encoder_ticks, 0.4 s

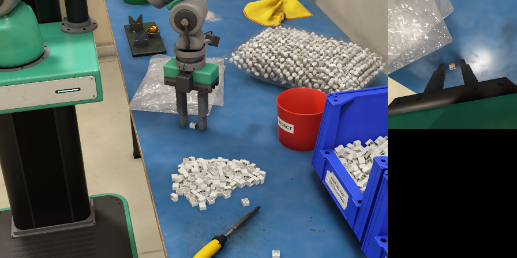R joints -69 7 43 96 0 35 105, 206 378 14, 0 0 -100, 59 81 0, 36. Torso joints 500. Camera 1423 151 788, -83 16 -54, 20 98 -3
1265,2125,2534,3136,2048,2443,3241,36,500

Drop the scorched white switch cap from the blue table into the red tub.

1264,2125,2534,3135,2048,2443,3241,9,500
